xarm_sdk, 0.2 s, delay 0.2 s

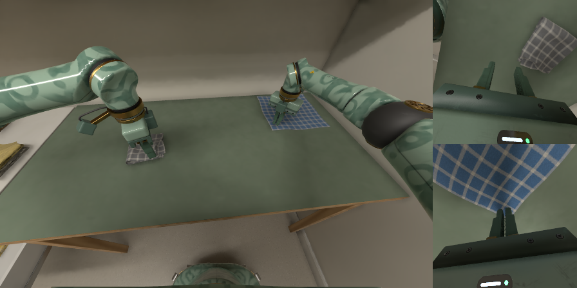R 676 -265 829, 0 1 -100, -64 -77 -1, 5. L 456 194 921, -1 0 -100, 90 43 -1, 40. Base. Head 0 50. Camera 195 0 1252, 64 0 -77, 0 -100 0
right.set_servo_cartesian([675.7, -264.9, 828.7, -179.5, 0.3, -39.7])
right.set_gripper_position(35)
left.set_servo_cartesian([456.0, 194.3, 920.7, -179.6, 0.1, 115.3])
left.set_gripper_position(310)
base.move(0.0, 0.0, 0.0)
head.move(0.0, 50.1)

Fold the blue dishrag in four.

right.set_servo_cartesian([676.8, -264.9, 817.6, -179.3, 0.7, -39.5])
right.set_gripper_position(56)
left.set_servo_cartesian([455.9, 194.0, 920.8, -179.5, 0.1, 115.3])
base.move(0.2, -0.2, 0.0)
